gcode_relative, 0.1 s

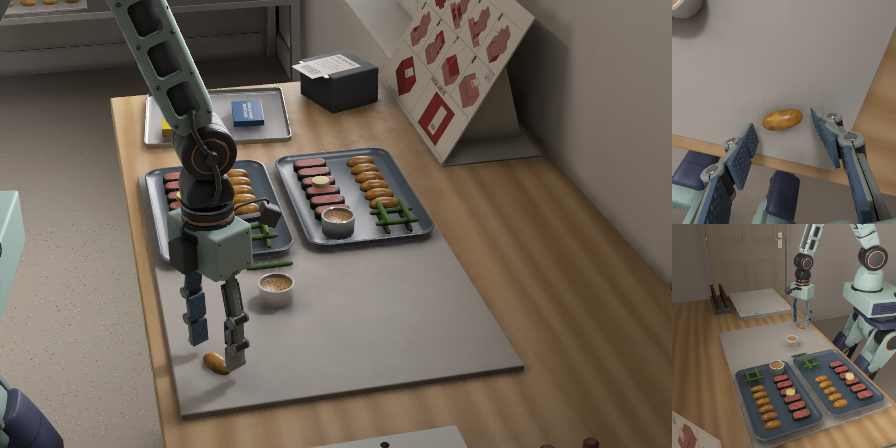R 357 -3 51, 0 0 -100, 63 -78 0, 64. Base. Camera 410 -1186 894, 7 87 -50, 100 -8 0

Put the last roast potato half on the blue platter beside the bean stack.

G91 G1 X-0.2 Y0.1 Z-4.5
